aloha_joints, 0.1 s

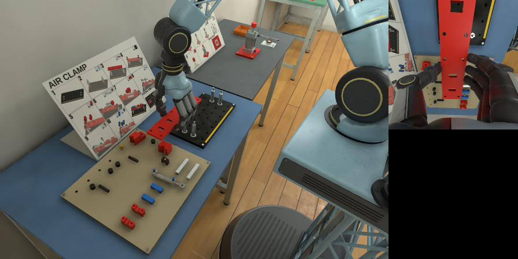R joints 21 39 52 124 -50 40 -122, 553 190 988, 0 1 -100, -99 -13 -1, 52, tips 0 -38 175, 30 37 178, 0 37 178, -30 37 178. Torso joints 585. Camera 109 683 1547, 42 -60 -68, -79 -61 5
[0.371, 0.683, 0.906, 2.165, -0.866, 0.705, -2.136, 0.34, 0.000, -0.038, 0.175, 0.030, 0.037, 0.178, 0.000, 0.037, 0.178, -0.030, 0.037, 0.178, 0.585]

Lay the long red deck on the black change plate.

[0.500, 0.634, 0.918, 2.211, -0.830, 0.693, -2.260, 0.25, 0.000, -0.015, 0.169, 0.030, 0.024, 0.175, 0.000, 0.025, 0.175, -0.030, 0.023, 0.175, 0.584]
